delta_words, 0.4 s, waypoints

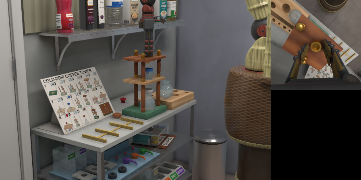R 66 311 2139, 0 100 1, 10 1 -99, 53. Base. Camera 657, 0 24 97, 100 0 0

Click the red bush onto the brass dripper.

R left 8 up 41 away 44 cw 1 tipleft 3 B500500500
